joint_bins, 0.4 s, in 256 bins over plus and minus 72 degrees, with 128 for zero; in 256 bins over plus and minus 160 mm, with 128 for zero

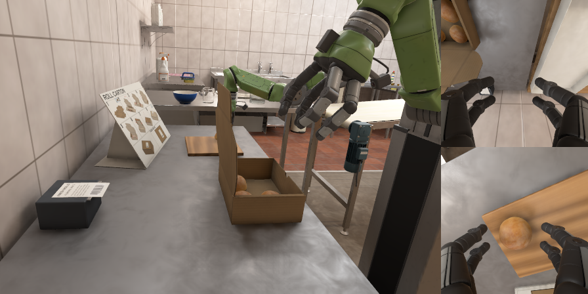R joints 40 18 30 56 138 124 26, 487 -528 49, 7 -2 -100, 33 94 0, 91, tips 18 -54 147, 18 54 147, -18 54 147, -18 -54 147. L joints 23 -28 94 70 65 -139 -54, 505 324 302, 49 0 -87, 0 100 1, 66, tips 19 41 143, 18 -41 143, -18 -41 143, -18 41 143. Torso joints 743. Base. Camera 702 750 404, -14 -93 -33, -99 13 5

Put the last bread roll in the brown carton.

128 133 119 124 135 115 136 186 128 128 128 128 128 128 128 128 128 128 128 128 128 128 128 128 128 128 128 134 128 128 128 128 128 128 128 128 128 128 128 128 128 128 128 128
